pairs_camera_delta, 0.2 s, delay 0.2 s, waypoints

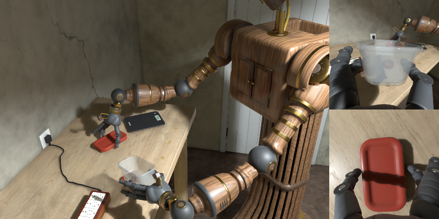R -286 155 1591, -24 96 17, -74 -29 61, 112, tips 0 -66 145, 23 99 133, 0 64 147, -23 99 132. L -88 257 1163, -62 -31 72, 78 -32 54, 69, tips 0 48 145, 23 -78 145, 0 -39 146, -23 -78 145. Camera 936, -4 -87 -50

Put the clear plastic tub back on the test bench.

R: position x=-1 y=-25 z=-14 rotation rx=+0.1 ry=+0.1 rz=+0.2 grip=-1 thumb thumb_x=+0 thumb_y=+1 thumb_z=+0 index index_x=+0 index_y=+4 index_z=-4 middle middle_x=+0 middle_y=+1 middle_z=+0 ring ring_x=+0 ring_y=+3 ring_z=-3 | L: position x=+0 y=+0 z=+0 grip=-14 thumb thumb_x=+0 thumb_y=-29 thumb_z=-4 index index_x=+0 index_y=+0 index_z=+0 middle middle_x=+0 middle_y=+42 middle_z=-13 ring ring_x=+0 ring_y=+0 ring_z=+0
